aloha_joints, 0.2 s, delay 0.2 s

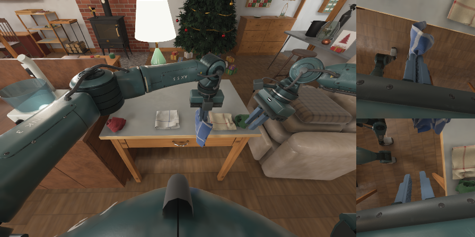R joints 112 65 -117 105 -65 71 -61, 431 -264 970, -3 34 -94, 100 9 0, 18. L joints 88 -7 -89 61 -92 90 68, 487 -98 946, 0 0 -100, 1 -100 0, 3. Torso joints 389. Base. Head 0 45. Camera 111 0 1319, 71 0 -71, 0 -100 0
[1.543, -0.122, -1.561, 1.063, -1.601, 1.571, 1.192, 0.03, 1.955, 1.127, -2.044, 1.840, -1.138, 1.233, -1.073, 0.16, 0.389, 0.000, 0.000, 0.000, -0.001, 0.786]

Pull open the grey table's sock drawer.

[1.543, -0.060, -1.560, 1.146, -1.600, 1.572, 1.215, 0.03, 1.956, 1.126, -2.044, 1.840, -1.138, 1.233, -1.071, 0.16, 0.389, 0.000, 0.000, 0.000, -0.001, 0.787]
